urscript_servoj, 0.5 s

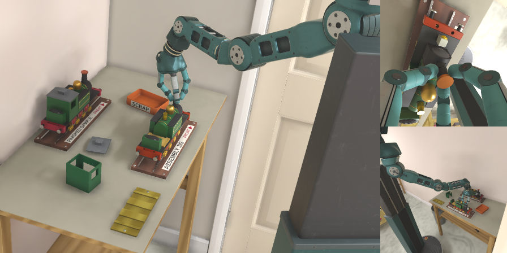R joints -31 50 41 11 -69 150, 550 285 138, -14 -23 -96, -50 -82 27, 17, tips 0 -18 153, 14 8 152, -14 8 153. Torso joints 833. Base. Camera -1016 560 1013, 83 -18 -52, -13 -98 12
servoj([-0.5430, 0.8640, 0.7173, 0.1996, -1.2051, 2.6266])
rq_move(225)
set_thumb([0.000, -0.018, 0.153])
set_index([0.014, 0.008, 0.152])
set_middle([-0.014, 0.008, 0.153])
set_torso([0.833])
set_base([0.000, 0.000, 0.0000])

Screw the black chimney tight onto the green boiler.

servoj([-0.5388, 0.8814, 0.6824, 0.4171, -1.5645, 1.5564])
rq_move(205)
set_thumb([0.000, -0.023, 0.152])
set_index([0.019, 0.011, 0.152])
set_middle([-0.019, 0.011, 0.153])
set_base([0.000, 0.000, -0.0003])
